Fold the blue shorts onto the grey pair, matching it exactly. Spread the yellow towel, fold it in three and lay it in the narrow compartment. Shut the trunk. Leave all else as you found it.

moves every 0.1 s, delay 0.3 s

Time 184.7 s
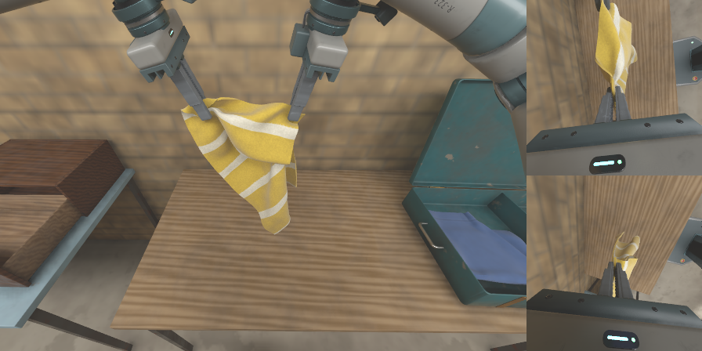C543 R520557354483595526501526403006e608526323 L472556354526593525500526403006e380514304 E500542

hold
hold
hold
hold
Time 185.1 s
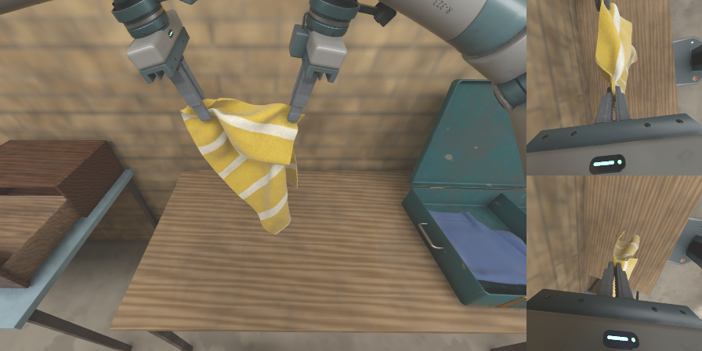C543 R520557354483595526501526403006e608526323 L472556354526593525501526403006e380514303 E500542

hold
hold
hold
hold
hold
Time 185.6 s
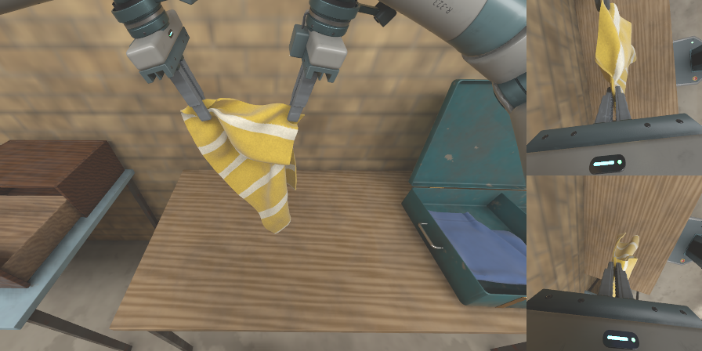C543 R520557354483595526501526403006e608526323 L472556354526593525501526403006e380514303 E500542

hold
hold
hold
hold
hold
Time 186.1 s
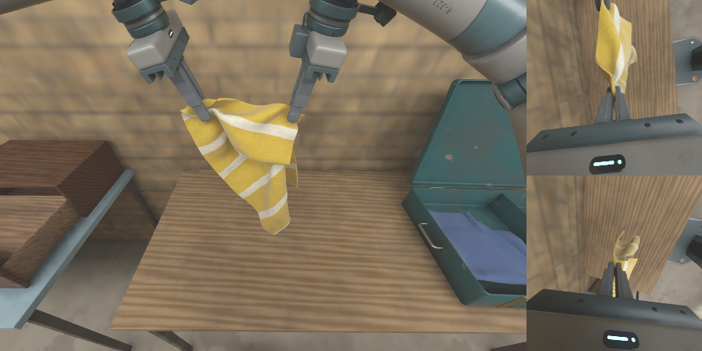C543 R520557354483595526501526403006e608526323 L472556354526593525501526403006e380514303 E500542

hold
hold
hold
hold
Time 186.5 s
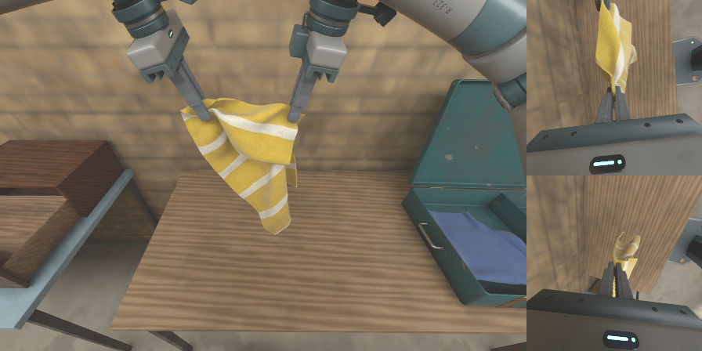C543 R520557354483595526501526403006e608526323 L472556354526593525501526403006e380514303 E500542

hold
hold
hold
R500501499500500501500
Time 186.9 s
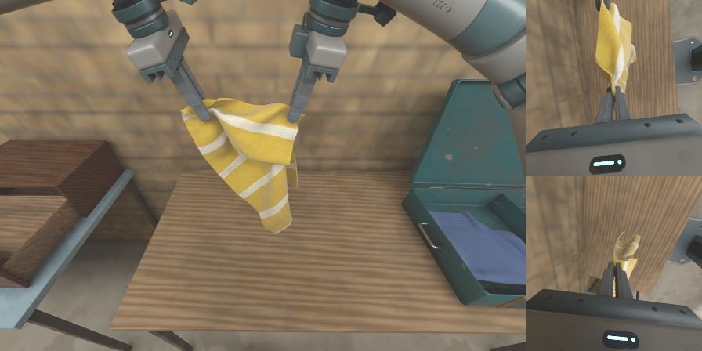C543 R520557354483595526501526403006e608526323 L472556354526593525501526403006e380514303 E500542

R499504499500499503500 L500498499500500501500
R498507499499499506500 L501497499
R497508499499499507500 L501497499500500502500
R497510500498498509500 L501497498500499502500
R496512500498498510500 L500497498500499503500
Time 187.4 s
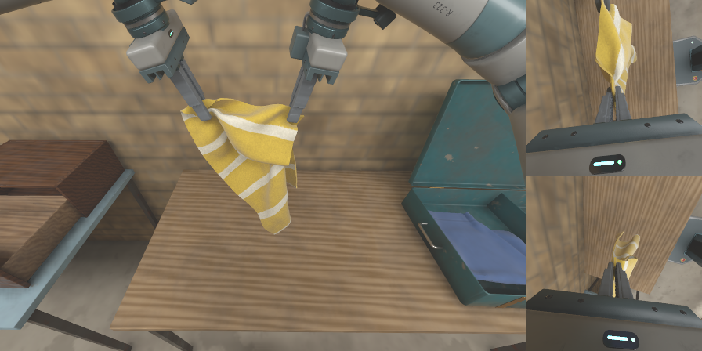C543 R520558354482595525501526403006e609527323 L472556354526593525500526403006e380514303 E500542

R494513500498497511500 L500496498
R492514499498497512500 L501496498499500503500
R492515499497497513500 L501495498499500503500
R491517499497497514500e518532496 L501495499499499503500
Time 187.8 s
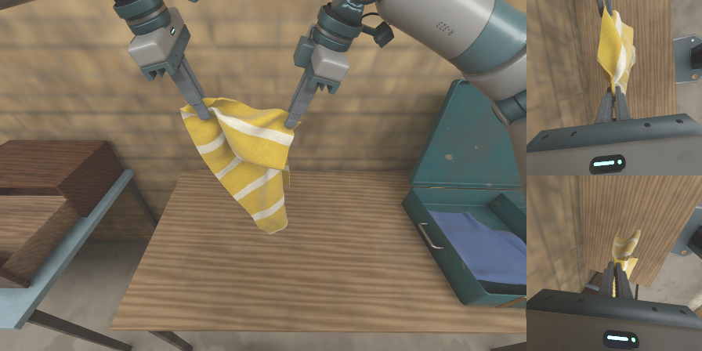C543 R518562354471593523500524403006e612533323 L472556354523594525501526403006e381513304 E500542

R490518500497497516500 L500495499499499503500
R489518500497497516500 L500495499499499503500
R488519499497496517500 L500495498499499504500
R486519499498496517500 L500495498499499504500
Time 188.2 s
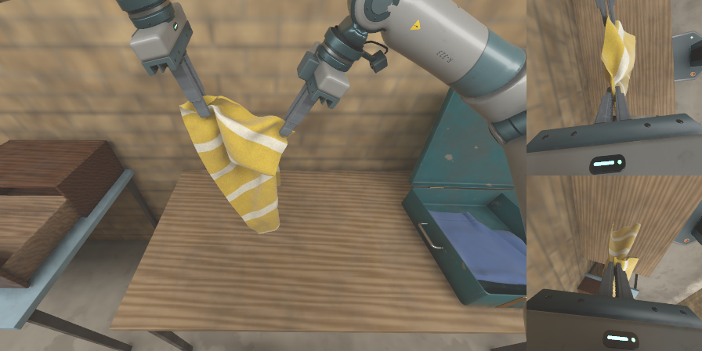C543 R515567354457588519500521402006e617542322 L472554354520595524501525403006e383511304 E500542

R485520499499496518500 L500495498500499504500
R484520499500497519500 L500495498500499504500
R482520498500497519500 L500495498499499504500
R482520498500497519500 L500495498499499504500e510491502
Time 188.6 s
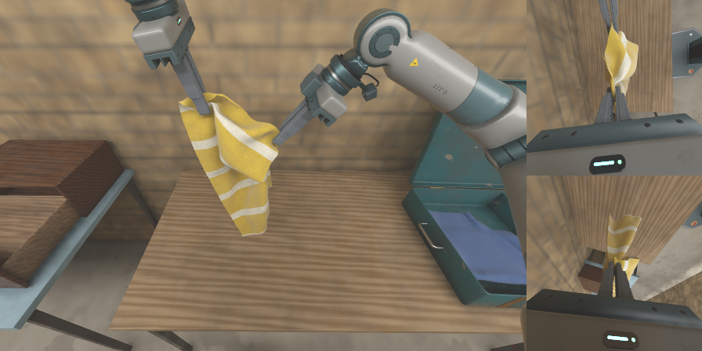C543 R511574355440579514501518402006e623555320 L472553354516596523501524403006e386509305 E500542

R481519498500497518500 L500495499499500504500
R480518498500497518500 L500495499499500504500
R479516498500497518500 L500494499499499504500
R479514499499497518500 L500494499
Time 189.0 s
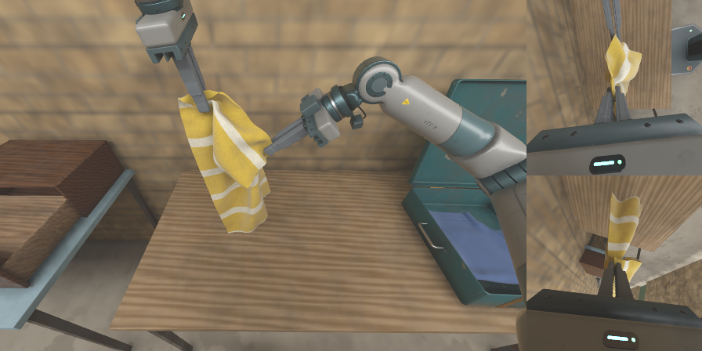C543 R505581355424564511501518402006e627570317 L472552354511597523501523403006e389507306 E500542

R479513499498497517500 L500495498500499503500
R480511499497498516500 L499495498500499503500
R479510498496498514500 L499496498500499503500
R480509498496499513500 L499495499499499503500
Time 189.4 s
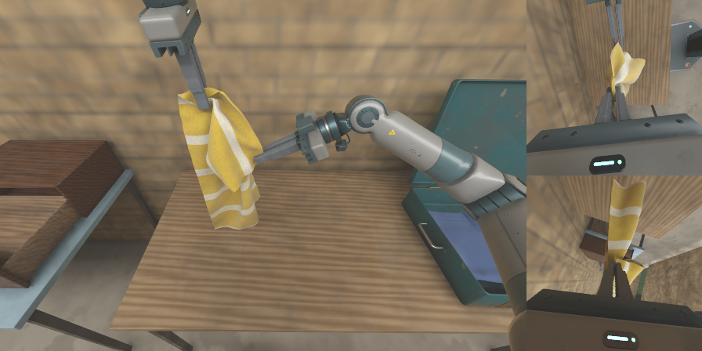C543 R498587354413548508501517401006e627585314 L472550354507597522501522402006e392504306 E500542

R481507498497499512500 L500496499499500503500
R482506499498499512500 L500496499499500503500
R484504499498499510500 L500496498
R486504499498499509500 L500496498500499502500
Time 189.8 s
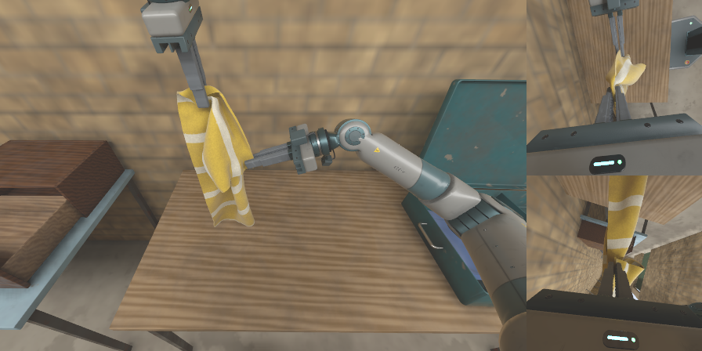C543 R492590354406533504500513401006e624597312 L472549354503598522501522402006e394503306 E500542

R488503498498499508500
R490502499498499506500 L500497498
R494501499499499504500
R497500499
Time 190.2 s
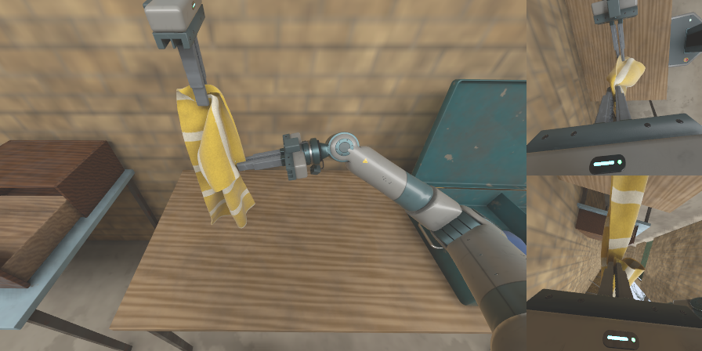C543 R486592354402522502500510401006e619606310 L472548354500598521501521402006e396501306 E500542

hold
hold
hold
hold
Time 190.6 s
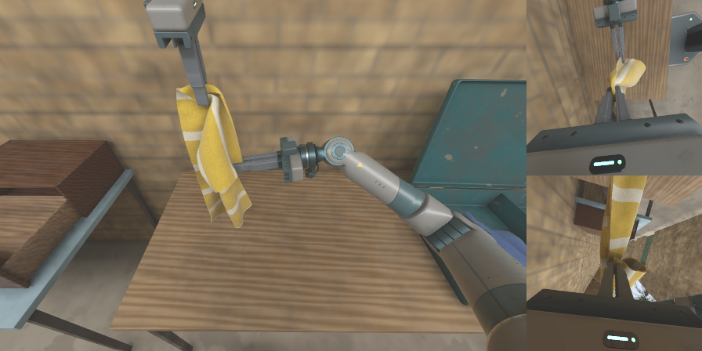C543 R484593354402517501501509400006e617610309 L472548354500598521501521402006e397501306 E500542

hold
hold
hold
hold
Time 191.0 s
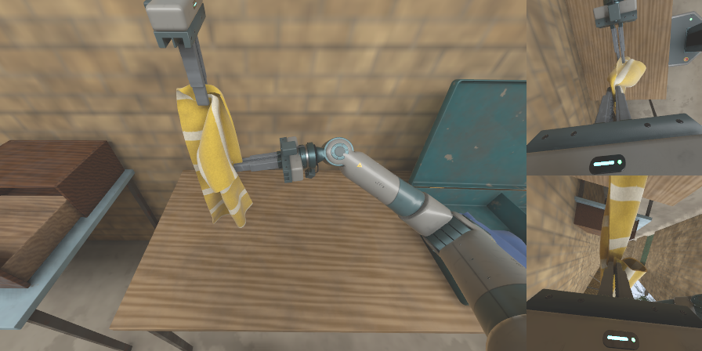C543 R484593354402517501501509400006e617611309 L472548354500598521501521402006e397501307 E500542

hold
hold
hold
hold
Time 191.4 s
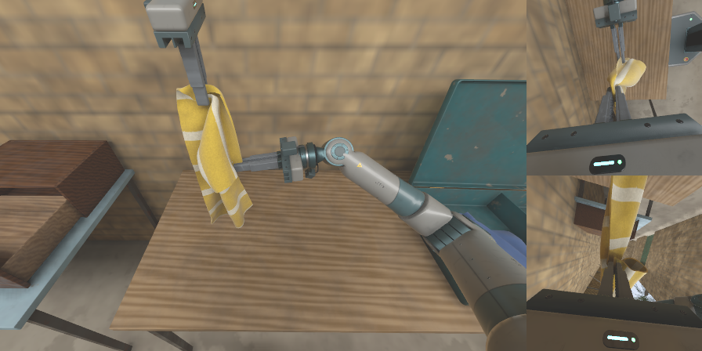C543 R484593354402517501501509400006e617610309 L472548354500598521501521402006e397501307 E500542

hold
hold
hold
hold
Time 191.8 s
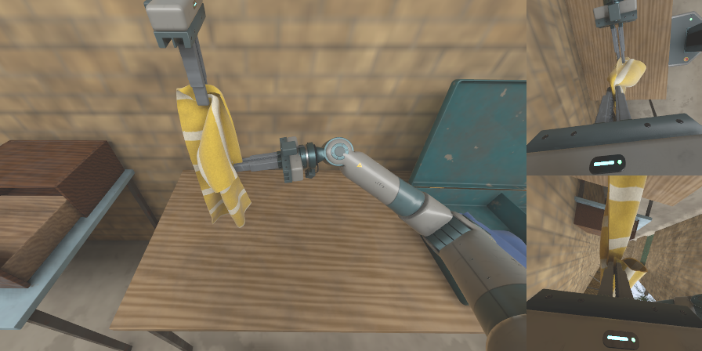C543 R484593354402517501501509400006e617610309 L472548354500598521501521402006e397501307 E500542

hold
hold
hold
hold
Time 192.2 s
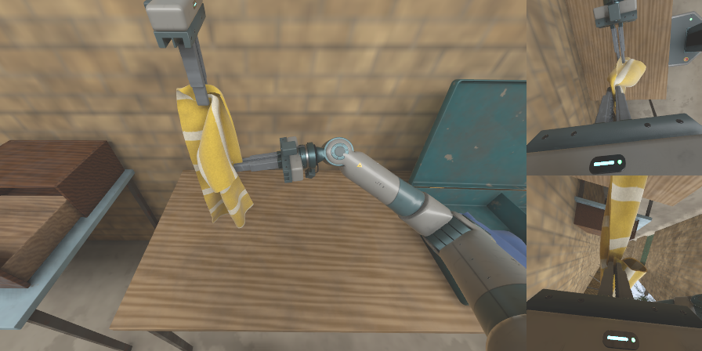C543 R484593354402517501501509400006e617610309 L472548354500598521501521402006e397501307 E500542

hold
hold
hold
hold
hold
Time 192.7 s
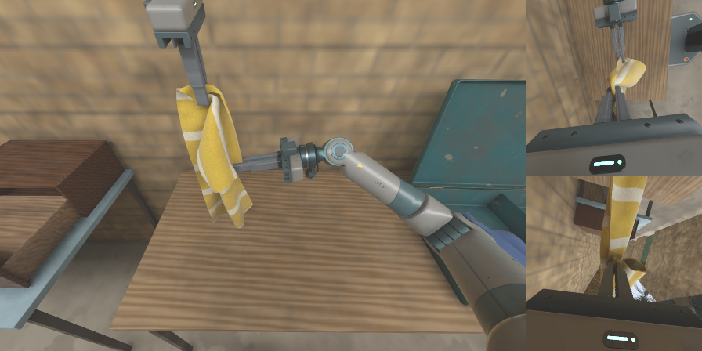C543 R484593354402517501501509400006e617610309 L472548354500598521501521402006e397501307 E500542

hold
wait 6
R500499499500500500514
hold
hold
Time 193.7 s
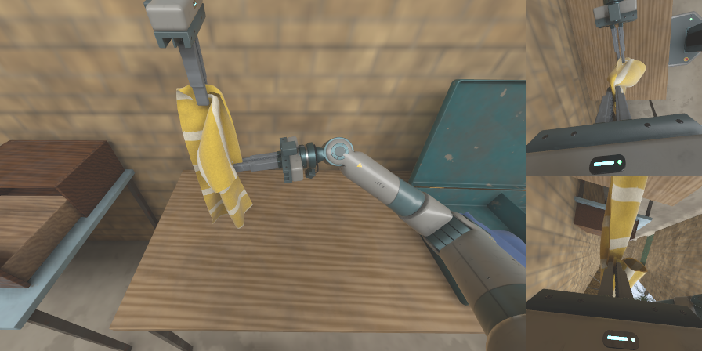C543 R484593354402517501501509400006e617610309 L472548354500598521501521402006e397501307 E500542

hold
R499499498500500500520
hold
hold
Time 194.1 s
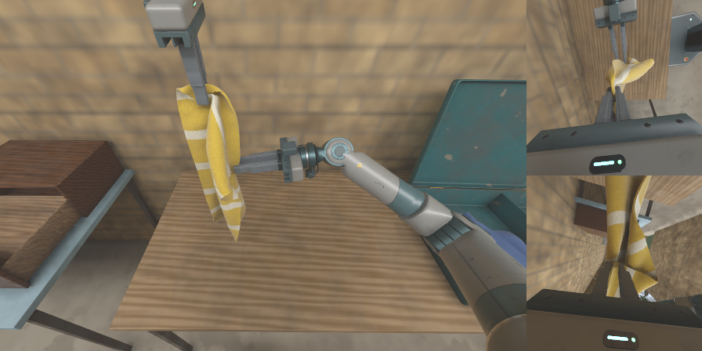C543 R484593354402517501501509400020e617611309 L472548354500598521501521402006e397501306 E500542

hold
hold
hold
hold
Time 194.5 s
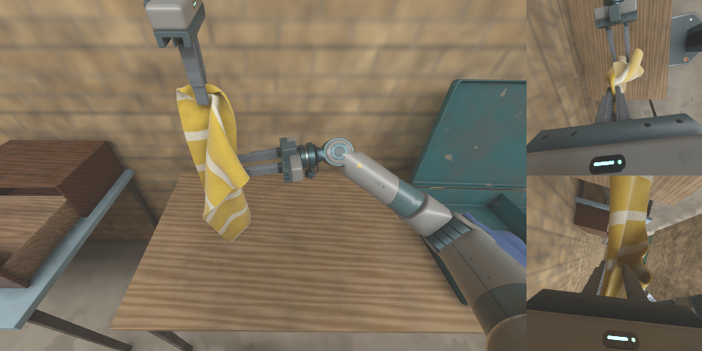C543 R484593354402517501501509400040e617611309 L472548354500598521501521402006e396501306 E500542

hold
hold
hold
hold
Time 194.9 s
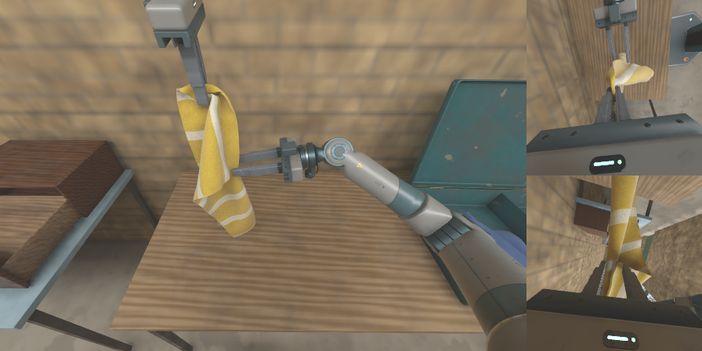C543 R484593354402517501501509400040e617611309 L472548354500598521501521402006e396501306 E500542

hold
hold
hold
hold
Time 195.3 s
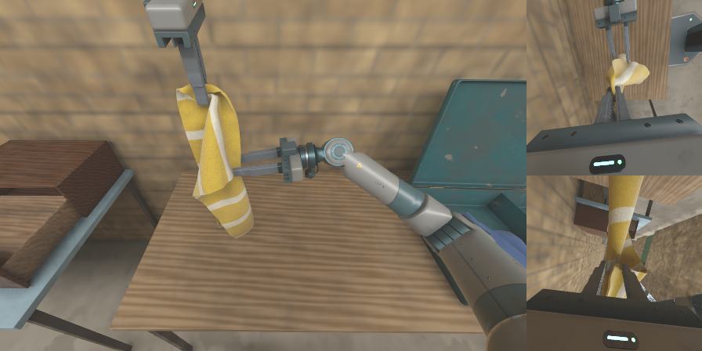C543 R484593354402517501501509400040e617611309 L472548354500598521501521402006e396501306 E500542

hold
hold
hold
hold
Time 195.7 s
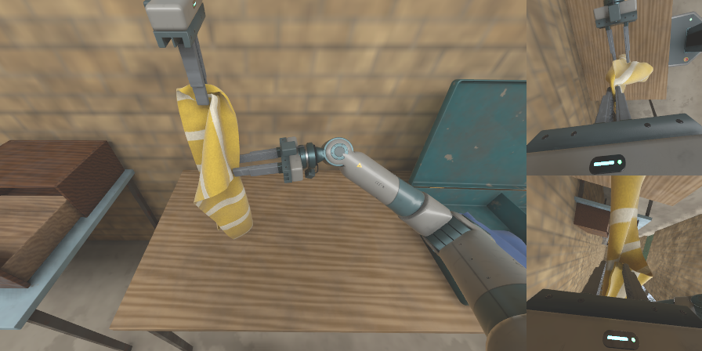C543 R484593354402517501501509400040e617611309 L472548354500598521501521402006e396501306 E500542

hold
hold
hold
hold
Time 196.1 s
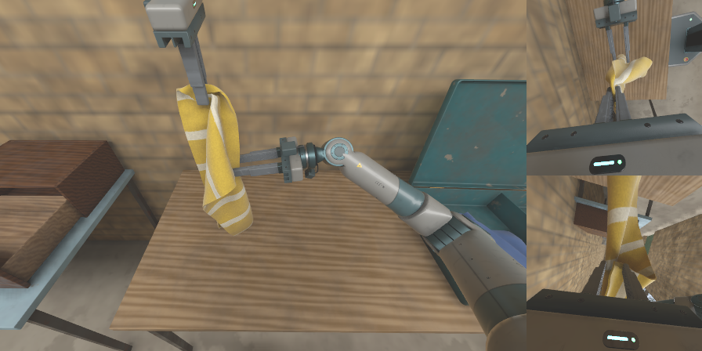C543 R484593354402517501501509400040e617611309 L472548354500598521501521402006e396501306 E500542

hold
hold
hold
hold
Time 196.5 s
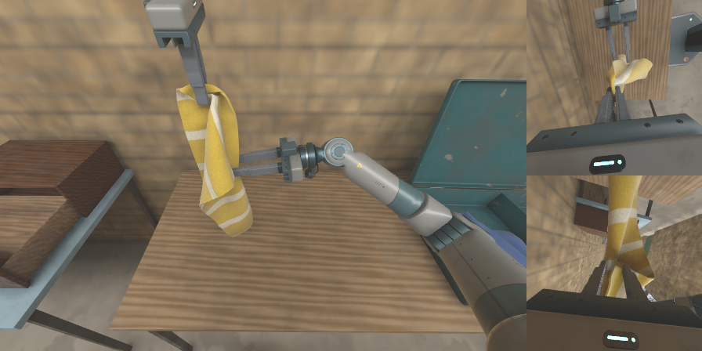C543 R484593354402517501501509400040e617611309 L472548354500598521501521402006e396501306 E500542

hold
hold
hold
hold
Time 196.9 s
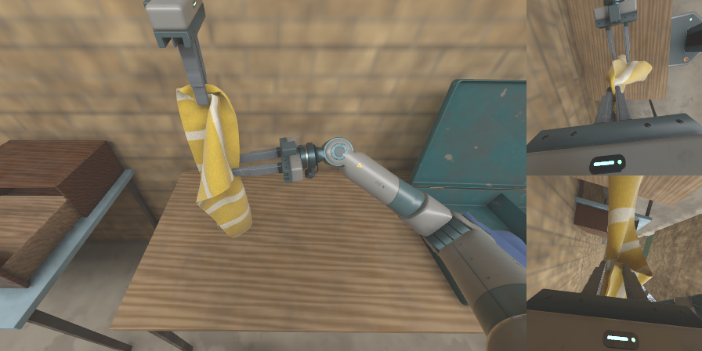C543 R484593354402517501501509400040e617611309 L472548354500598521501521402006e396501306 E500542

hold
hold
hold
hold
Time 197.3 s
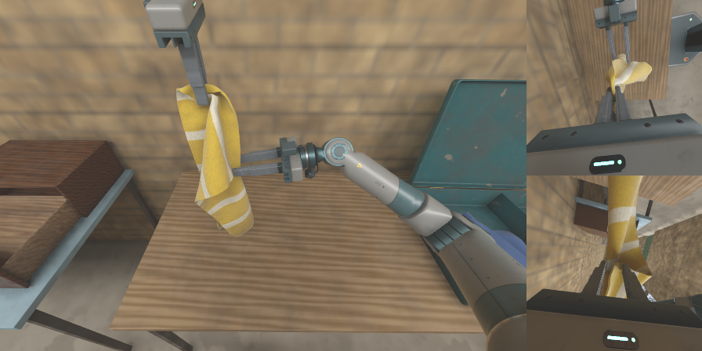C543 R484593354402517501501509400040e617611309 L472548354500598521501521402006e396501306 E500542

hold
hold
hold
hold
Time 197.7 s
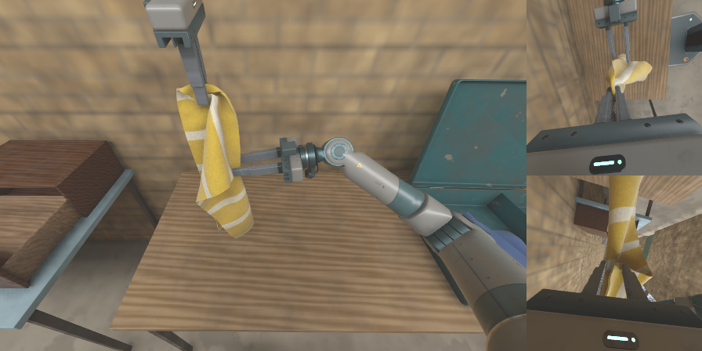C543 R484593354402517501501509400040e617611309 L472548354500598521501521402006e396501306 E500542

hold
hold
hold
hold
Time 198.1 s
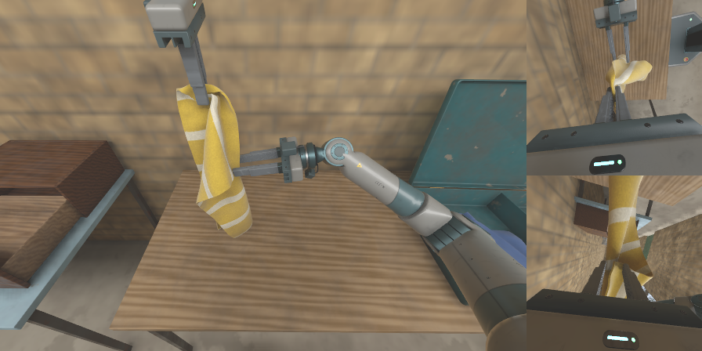C543 R484593354402517501501509400040e617611309 L472548354500598521501521402006e396501306 E500542

hold
hold
hold
hold
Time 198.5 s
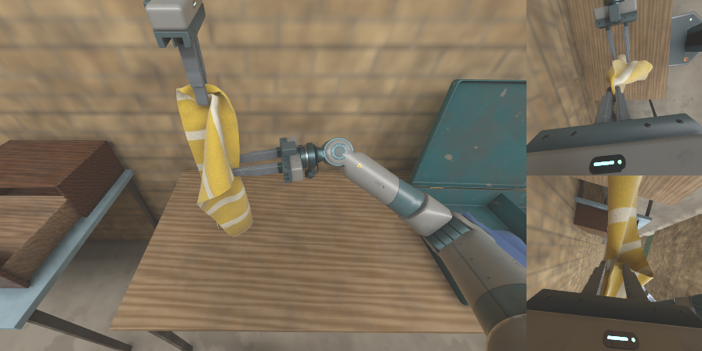C543 R484593354402517501501509400040e617611309 L472548354500598521501521402006e396501306 E500542

hold
R500499499500500500494
R500499500500500500490
R500499501500500500493
R499499501501500500490
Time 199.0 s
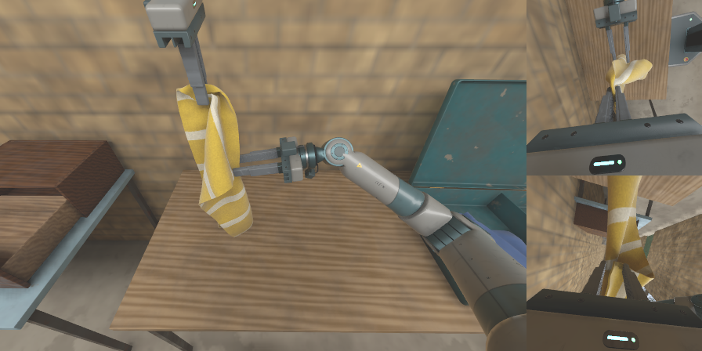C543 R484593354402517501501509400039e617611309 L472548354500598521501521402006e396501306 E500542

R499499501
R499499501500500500490
R500499501500500500490
R500499500500500500497
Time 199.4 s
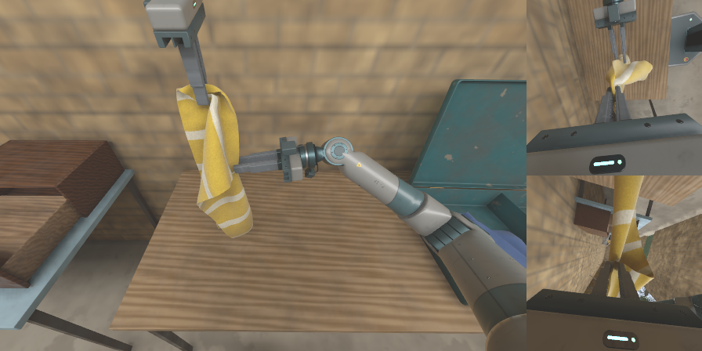C543 R484593355402517501501509400020e616611310 L472548354500598521501521402006e396501306 E500542

R499499500
R499499501
hold
hold
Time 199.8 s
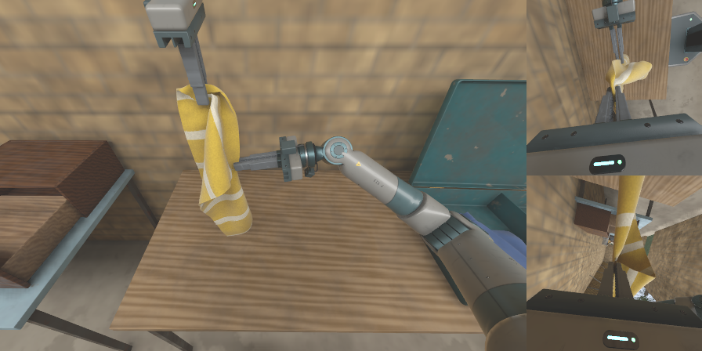C543 R484593356402517501501509400006e616611310 L472548354500598521501521402006e396501306 E500542

R500499500500500500490
hold
hold
hold
